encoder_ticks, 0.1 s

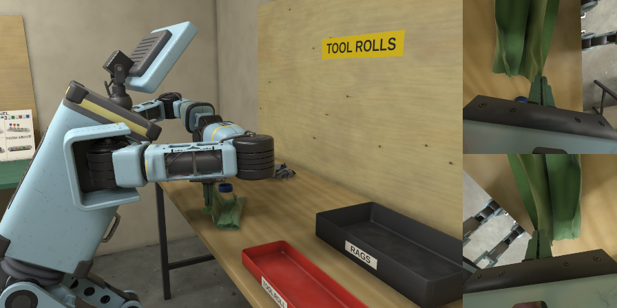R joints 124 30 -92 127 92 -87 34, 370 -79 73, 0 2 -100, 89 -45 -1, 2. L joints 134 27 -101 112 99 -81 -35, 440 79 85, -1 0 -100, -88 47 1, 2. Torso joints 345. Base. Camera 11 -1136 501, 37 90 -24, 92 -39 -2
3461,2387,1002,3491,3091,1058,2433,2,3571,2357,895,3325,3176,1129,1653,2,345,0,0,2048

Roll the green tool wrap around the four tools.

3462,2405,1015,3465,3117,1054,2389,4,3574,2335,906,3272,3204,1103,1621,0,345,0,0,2048
